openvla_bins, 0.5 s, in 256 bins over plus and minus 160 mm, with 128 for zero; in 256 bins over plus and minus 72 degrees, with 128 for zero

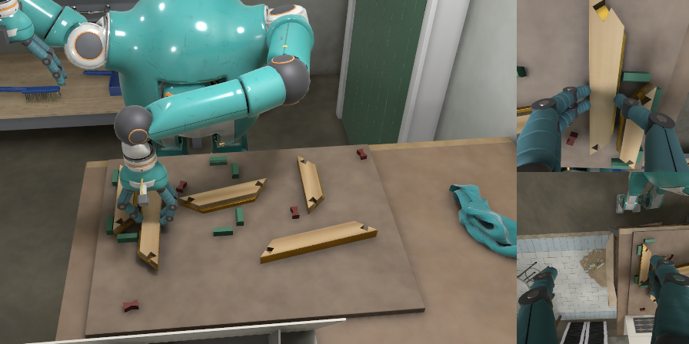R -470 -189 1200, 0 73 68, 100 -7 7, 126, tips 0 -75 146, 12 74 147, -12 74 147. L -220 90 1221, 0 73 68, -100 6 -6, 31, tips 0 24 145, 12 -24 147, -12 -24 147. Base. Camera 950, 0 -73 -68

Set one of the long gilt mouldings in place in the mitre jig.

128 128 128 128 128 128 255 128 128 128 128 128 128 128 128 128 136 83 139 128 94 97 33 128 128 128 128 128 128 128 128 128 128 128 128
